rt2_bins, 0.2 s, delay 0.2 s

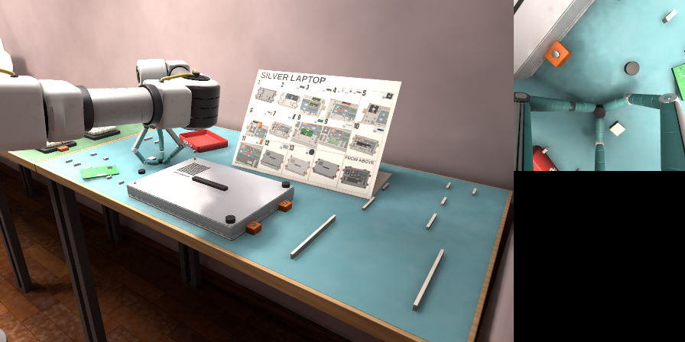R 599 23 -21, 0 0 -100, -22 98 0, 15, tips 0 -13 166, 12 7 166, -12 8 166. Base. Camera -113 -816 418, 76 52 -39, 56 -83 -1

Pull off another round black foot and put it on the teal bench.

0 127 128 129 128 128 128 235 128 126 129 134 130 130 124 131 130 128 128 128
